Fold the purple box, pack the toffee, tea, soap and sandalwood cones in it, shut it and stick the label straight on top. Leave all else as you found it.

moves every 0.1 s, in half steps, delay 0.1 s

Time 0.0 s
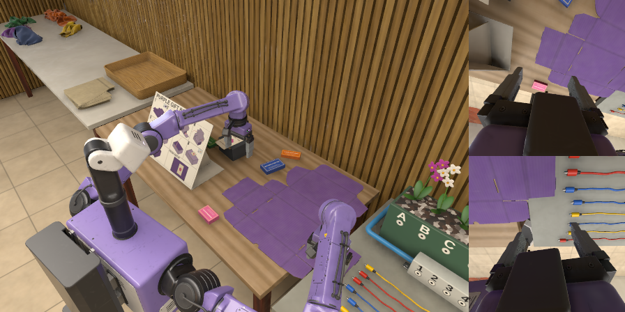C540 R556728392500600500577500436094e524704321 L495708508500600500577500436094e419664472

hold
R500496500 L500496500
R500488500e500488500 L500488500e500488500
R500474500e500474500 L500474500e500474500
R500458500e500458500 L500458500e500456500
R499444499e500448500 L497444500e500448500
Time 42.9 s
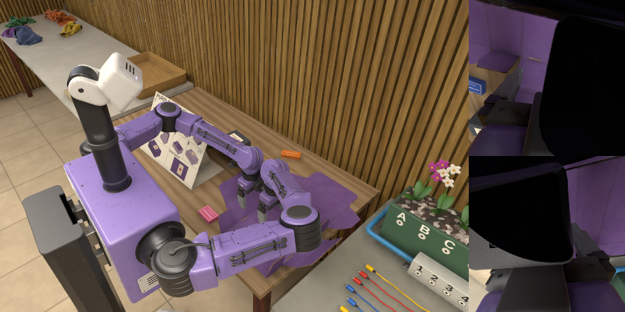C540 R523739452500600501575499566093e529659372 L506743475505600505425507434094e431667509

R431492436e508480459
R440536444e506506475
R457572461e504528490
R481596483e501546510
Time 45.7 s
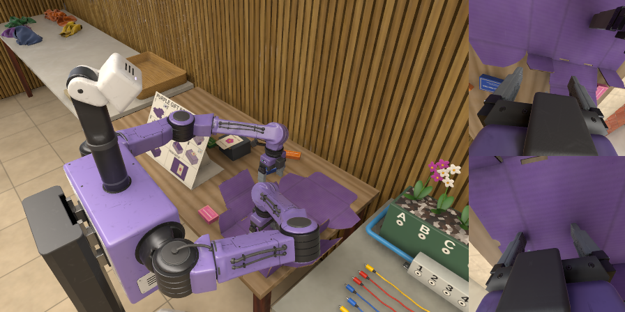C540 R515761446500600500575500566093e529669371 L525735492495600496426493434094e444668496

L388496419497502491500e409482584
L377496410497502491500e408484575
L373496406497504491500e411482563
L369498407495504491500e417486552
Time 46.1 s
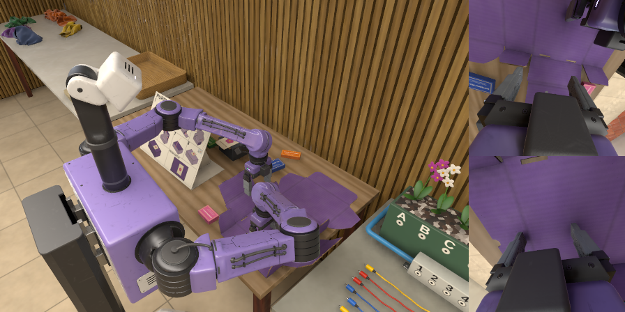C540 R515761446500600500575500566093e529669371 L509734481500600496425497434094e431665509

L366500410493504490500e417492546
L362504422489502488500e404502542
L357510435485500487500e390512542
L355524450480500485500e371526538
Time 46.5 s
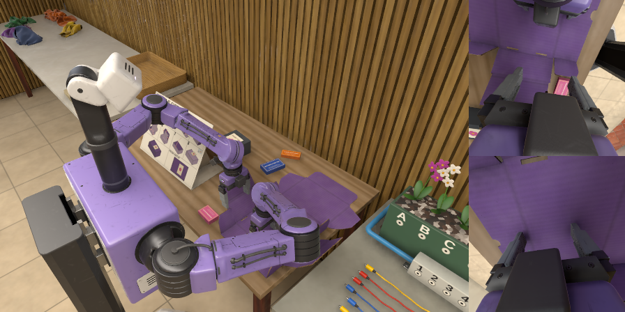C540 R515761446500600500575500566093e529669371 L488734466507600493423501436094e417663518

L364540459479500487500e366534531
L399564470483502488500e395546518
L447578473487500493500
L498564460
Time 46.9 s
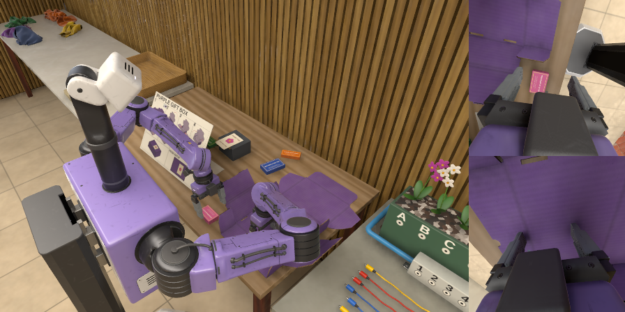C540 R515761446500600500575500566093e529669371 L466739459515597483423501436094e397668523

L535536444496500499500
L551512437e585520479
L554504437
L551510443
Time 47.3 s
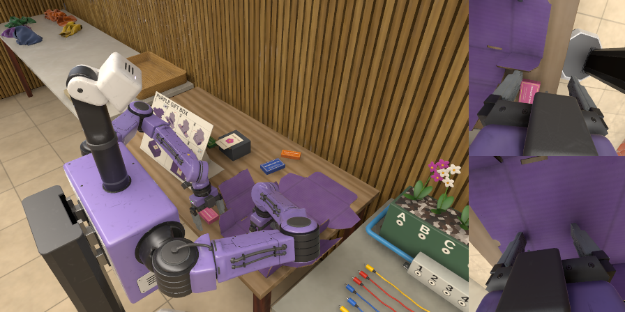C540 R515761446500600500575500566093e529669371 L468747452516597481423500436094e403673521

L546520447
L542532454
L535540461
L526544469e537532475
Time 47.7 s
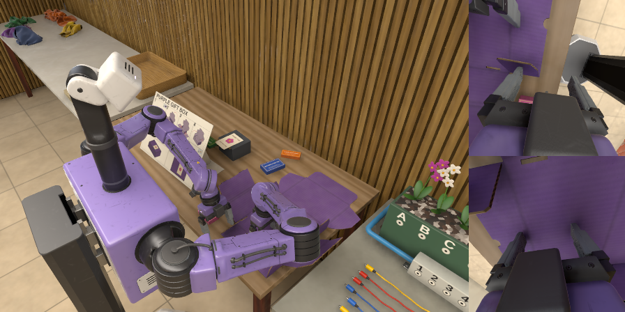C540 R515761446500600500575500566093e529669371 L476750442516597480423500436094e418676516

L519542479e524532479
L514536486
L509528492
L504518496
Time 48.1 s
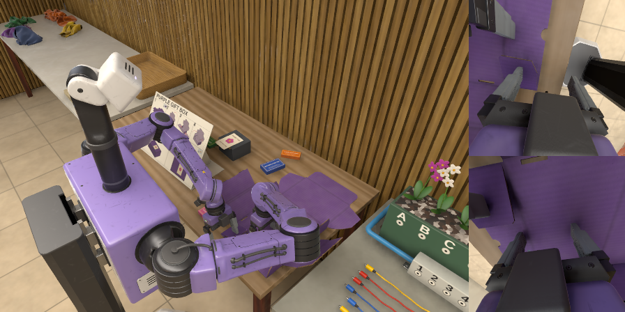C540 R515761446500600500575500566093e529669371 L479757438517597480423500436094e421681513

L501506499
L499472504504500504500
R500510500 L496436510508500509500e514456503
R500492500 L495402518515500513500e521426505
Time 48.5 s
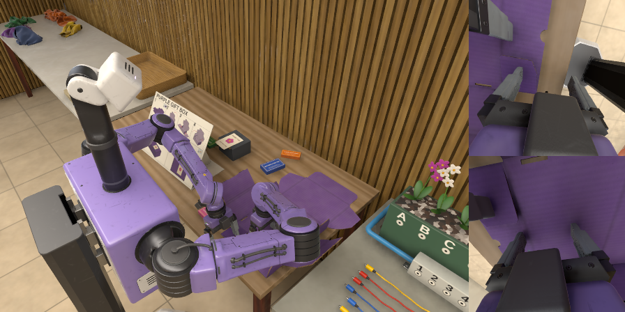C540 R515761446500600500575500566093e529669371 L479757438516597481423500436094e422680513

R504474504 L497386528519500517500e524410502
R524468522500504500500 L503390550521500519500e516410502
R543472539500508500500 L507406568522500517500
R551492545 L517438581524500510500
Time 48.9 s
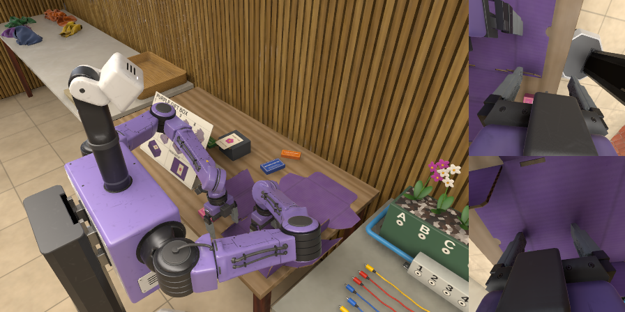C540 R517757447500600500576500565093e528667372 L479739443508599491423500436094e425665514

R547510541 L522470584525500503500
R532522528e490524524 L521490563520500500500
R517528514e493524513
R507526504e496522504
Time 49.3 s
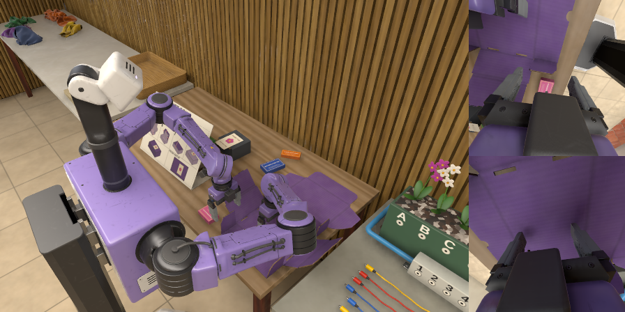C540 R524758453500600499577501564093e527669376 L482734454505600502423505436094e424660514

R501524501
R501516501
hold
L503502503
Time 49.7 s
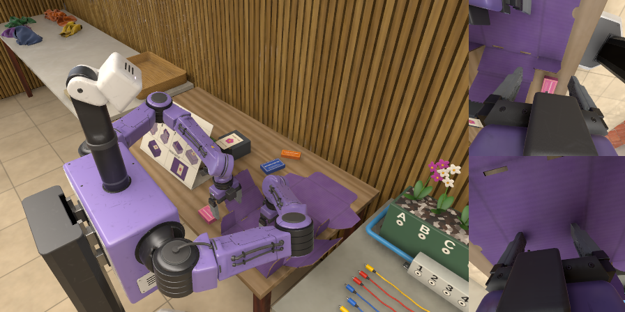C540 R525760454500600500577500564093e526671377 L482733456505600505423507436094e425659514

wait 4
L504502504
hold
hold
hold
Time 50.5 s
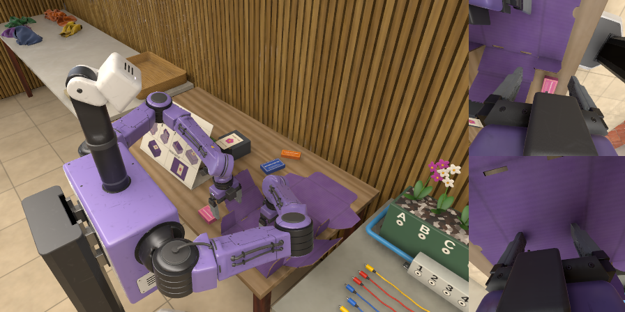C540 R525761454500600500577500564093e526671377 L482733456505600505423507436094e424659514

L503502503
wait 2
L500528500e501522501
L499554499e506534497
L500572500e506546494
L506572503e507544496
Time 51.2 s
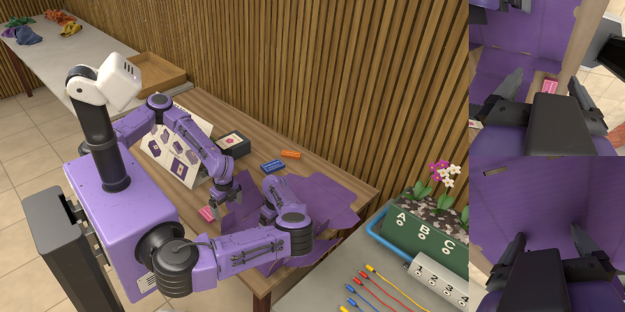C540 R525761454500600500577500564093e526671377 L482738456505600505423507436094e425664513

L510560507
L511550509
L514530512
L514518512
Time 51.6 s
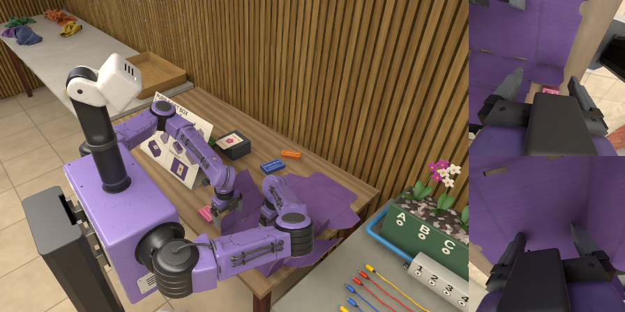C540 R525761454500600500577500564093e526672377 L483747456505600505423507436094e426668513

L514508512
L512502513
L513490510
L515478513
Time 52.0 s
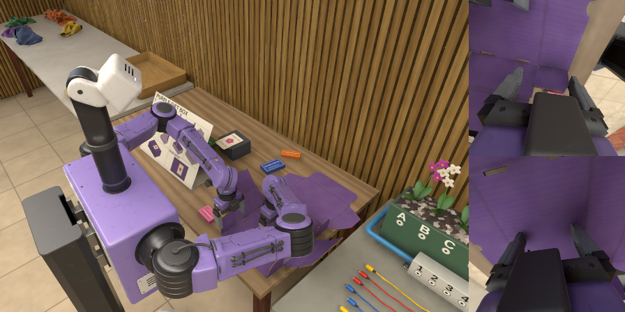C540 R525761454500600500577500564093e526672377 L485749458505600505423507436094e426669513

L522470517
L531466523e499488501
L540466531
L547468538
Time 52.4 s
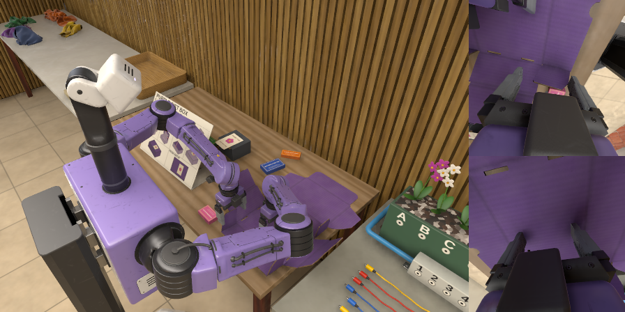C540 R525760454500600500577500563093e526672377 L487745460505600504423507436094e426667513

L554474542
L560480548
L565492551e511506492
L567502552
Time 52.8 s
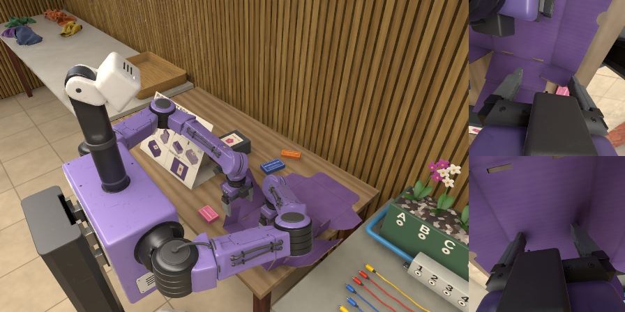C540 R525761454500600500577500563093e526671378 L495739465503600503423505436094e428664512

L563516551
L557526548
L549534542
L539538535
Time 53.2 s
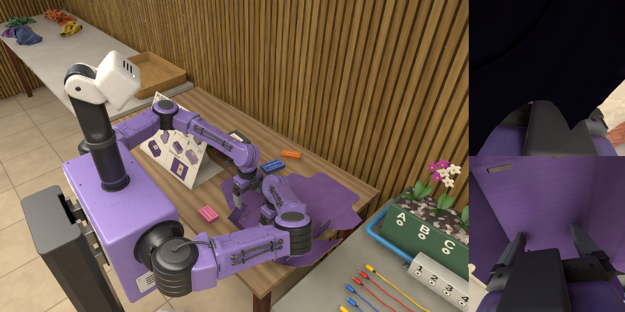C540 R525761454500600500577500563093e526671378 L503738472503600503423504436094e430665510

L529538525
L521536516e506522494
Le503520497
hold
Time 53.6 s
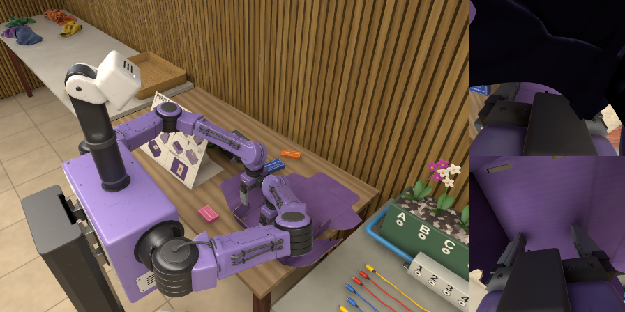C540 R525761454500600500577500563093e526671378 L509740476503600503423504436093e433667508

hold
hold
L504522501
L510518504
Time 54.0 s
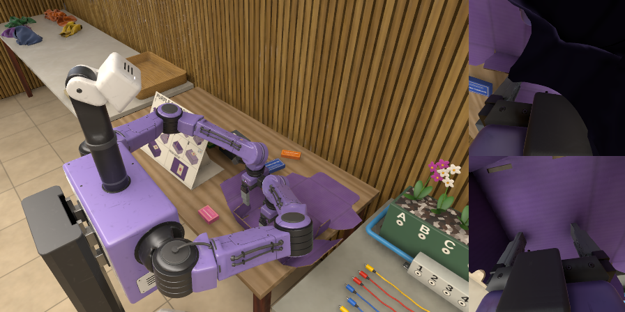C540 R525761454500600500577500563093e526672377 L510740476503600503423505436092e433668508

L517520509
L521522510
L522522509
L521524507
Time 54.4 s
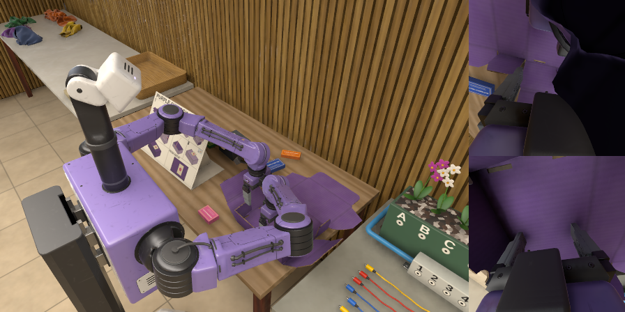C540 R525761454500600500577500563093e526672377 L512741478504600504423505437093e434668507

L515520505
R499512499
R500500500500502500500
R501480501500506500500
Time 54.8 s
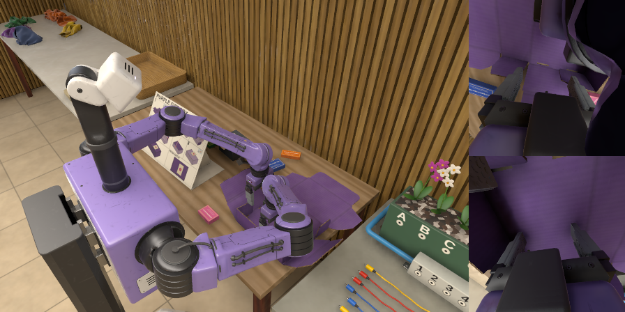C540 R525761454500600500577500563093e526671377 L514742479504600504423506436093e436669505

R503440503
R504394504e510444482
R501366501e510430479 Le499500501
R493360496e508428476 Le494506503
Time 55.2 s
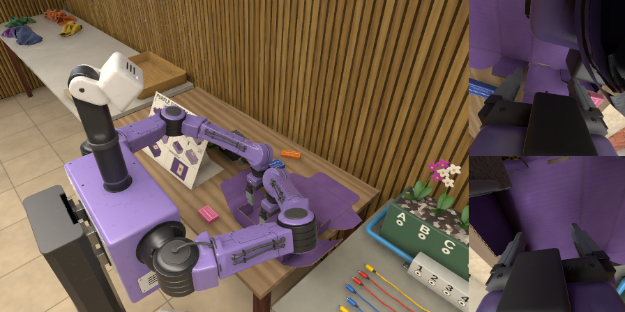C540 R525750454500600500579500561093e527667376 L515743479504600504423506436094e436669505

R469386477e508432468 L499508499
R444424456e509450458
R429474443
R429510443
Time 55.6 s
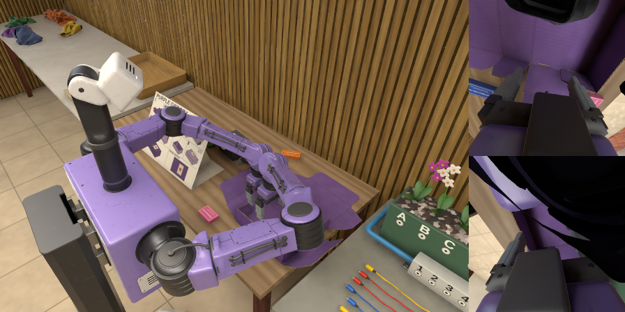C540 R520733451501600501579499561093e529656371 L515743479505600504423506436094e435669505

R450520459
R472516477
hold
hold
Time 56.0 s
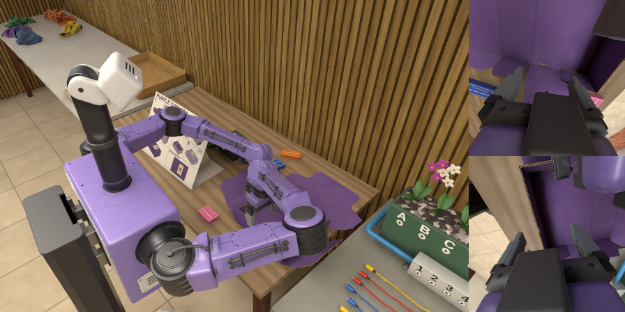C540 R512735444501600500579499561093e530654366 L515743479505600504423506436094e435669505

R499502499499500501500
hold
hold
R499536499
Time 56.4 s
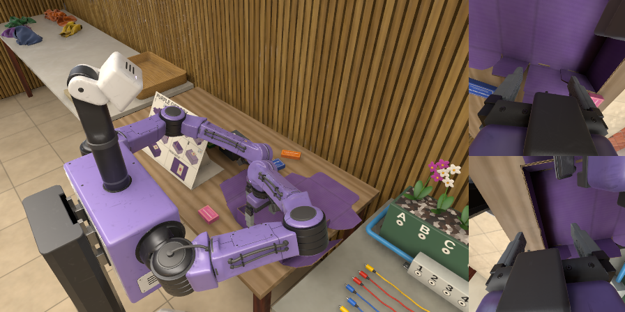C540 R512735444500600500579500561093e530654366 L515743479505600504423506436093e435669505

R497570497500498500500e501542510
R506600503e500558517
R517606512e497564523 Le500504500
R525594517e494558523
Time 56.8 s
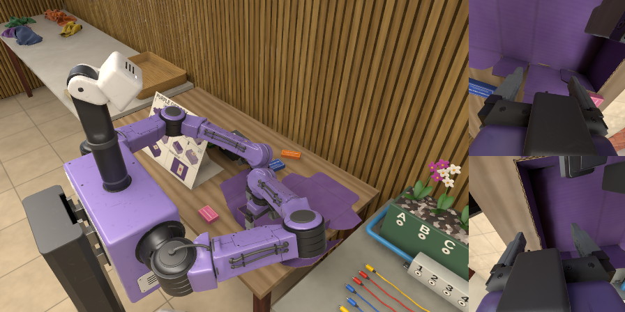C540 R512746444500600499579501562093e530659368 L515743479505600504423506436093e435669505

R528576520
R522556517
R515540510
R508530506
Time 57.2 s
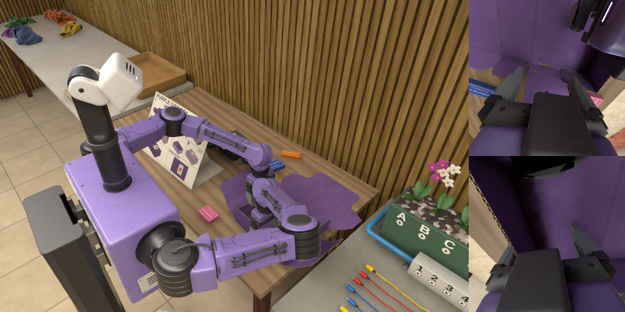C540 R517759447500600499578501562093e528668372 L515743479504600504423506436094e435670505

R503526503 L500502500
L506476506500500500500
R501514501 L515450516499500501500
L544448546494502506500e523486481
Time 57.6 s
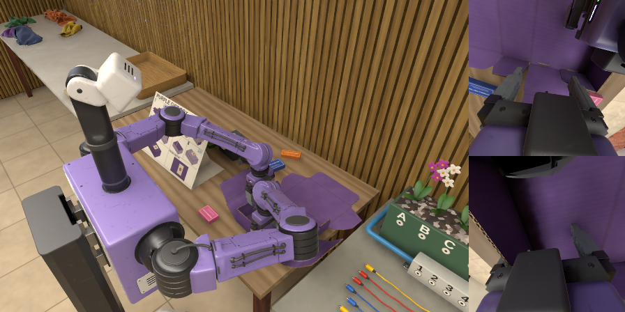C540 R517761447501600500579499562094e528669373 L514741479504600504423506436094e436669505

L569464572490502513500e548504451
L579486582487504515500
L575498578487504515500
L553502558490502510500
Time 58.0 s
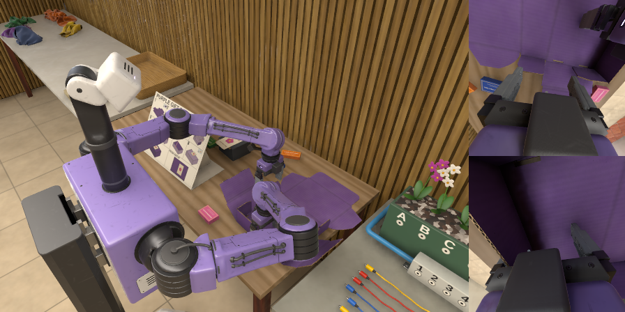C540 R517761448502600501579498562094e528669373 L526735491497600498422496438094e445669495

hold
L512502516499500501500
hold
hold
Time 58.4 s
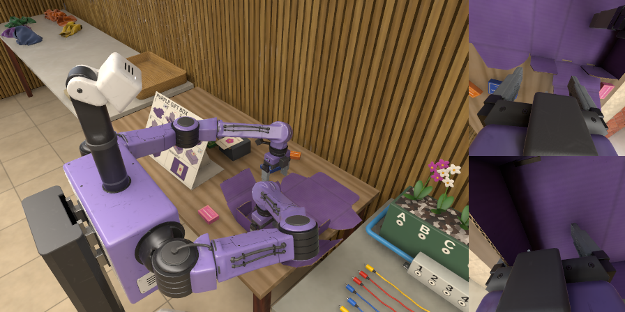C540 R517761448502600501579498562094e528669373 L529735494495600496422493438094e450670488

hold
hold
L503530503
R500514500 L500554503
L499572501
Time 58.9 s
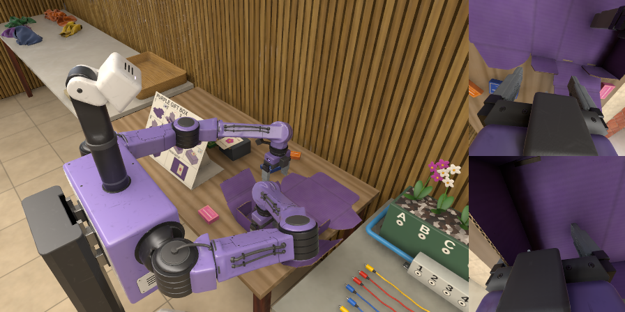C540 R517761448502600501579498562094e528669373 L529735495495600496422493438094e450670488

L497570500
L494558497
L493544496
L492528494
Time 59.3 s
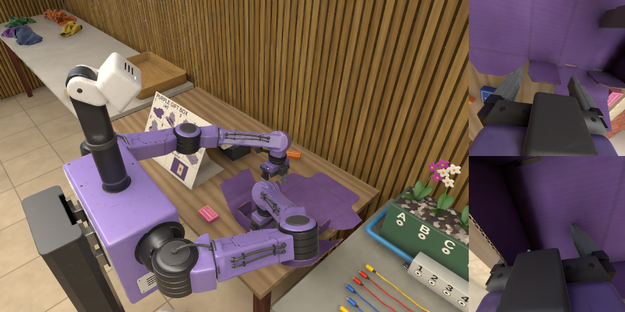C540 R517761448502600501579498562093e528669373 L529746494495600496422493438094e450675485

L490514493
L492496491
L489482488e481494532
L482472484
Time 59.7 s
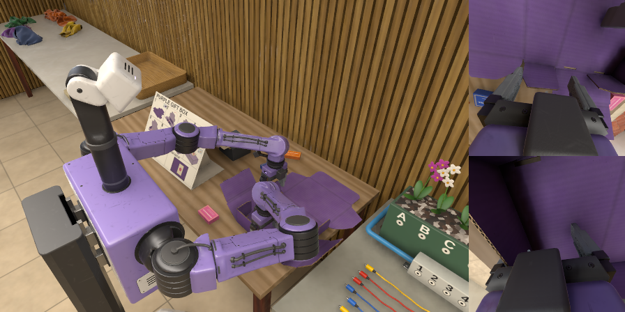C540 R517761448502600501579498562093e528669373 L527749493495600496422494438094e448676489

L475468477
L467468471
L461470465
L457478461
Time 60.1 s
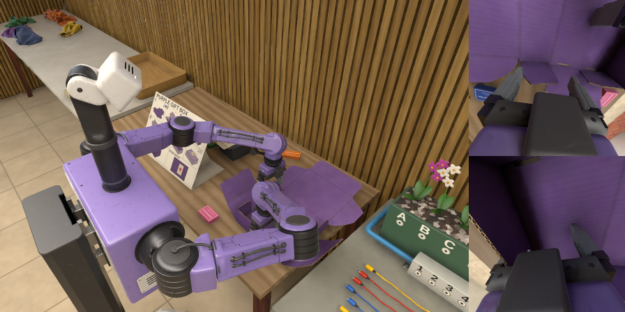C540 R517761448502600501579498562093e528669373 L524743490496600497422495438094e444673496

L458486462
L468494472
hold
hold
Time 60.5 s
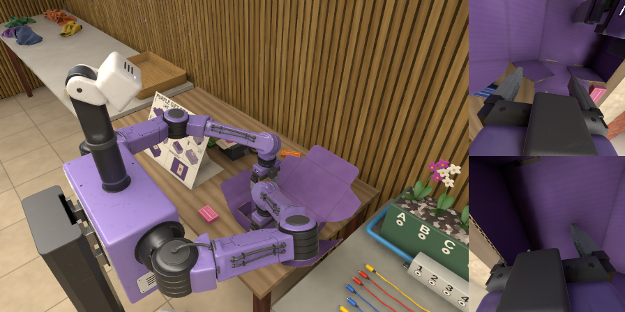C540 R517761448502600501579497562093e528669373 L517739485496600497422495438094e439669502

hold
hold
L488506487
L475504477e487504512
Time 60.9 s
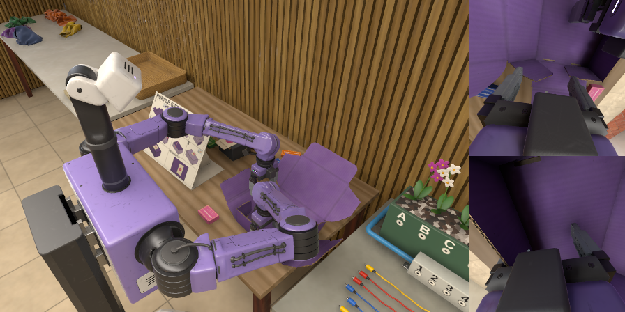C540 R517761448502600501579497562093e528669373 L517739484496600497422495438094e439669503

L465506470
L462508467
L461514465497500503500
L462520467499500501478
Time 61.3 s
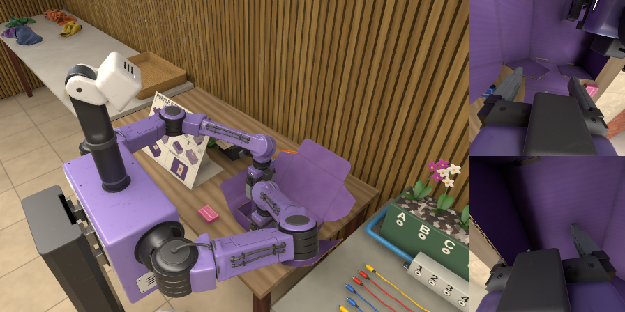C540 R517761448502600501579497562094e528669373 L512738480496600497422495438094e435668506

L471526475501500499500
L482526487503500497478
L493526496503500497500
L499524501503500494500
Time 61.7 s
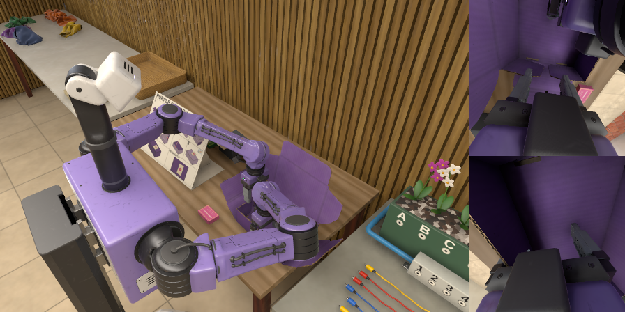C540 R517761448502600501579497562094e528669373 L507741476498600499422497438052e433668508

L501524501
L501524501
L504522499e504516496
L509520497e507516493
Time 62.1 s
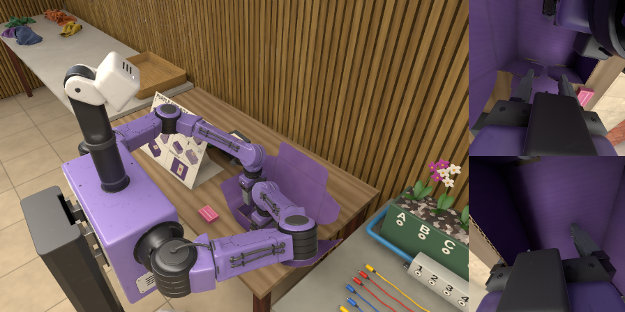C540 R517761448502600501579497562094e528669373 L507742475501600501422502438051e432668508

L510520496
L511520495
hold
hold
